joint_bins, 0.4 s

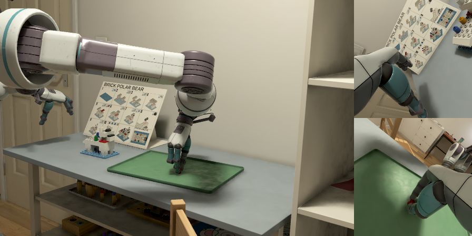R joints 102 69 -98 92 103 -98 -147, 538 -506 29, 0 0 -100, -98 17 0, 1, tips 21 41 153, 24 72 155, 9 53 89. L joints 76 52 -67 129 12 -73 40, 680 148 142, 40 26 -88, -84 48 -24, 119, tips 22 14 152, 30 -130 154, 6 -130 154. Torso joints 433. Camera -1048 -1081 567, 92 34 -20, 35 -94 3

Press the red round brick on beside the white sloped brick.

133 132 133 134 130 120 132 0 128 128 128 128 128 128 128 128 125 128 128 128 128 128 128 128 255 128 128 128 128 128 128 128 128 128 128
